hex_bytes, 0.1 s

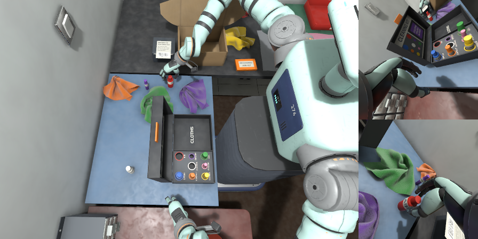R -29 798 555, 0 100 0, -98 0 -18, 38, tips 13 14 104, 18 65 105, 3 64 105. L 7 739 -25, -1 100 0, 58 1 -82, 40, tips 13 -13 105, 18 -66 106, 3 -66 105. Base. Camera 870, 2 92 39, 100 -2 0

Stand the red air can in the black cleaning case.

80380481580080080086C8008008008008008008008008008008008008008008007E8800800800800800800800800800800800800
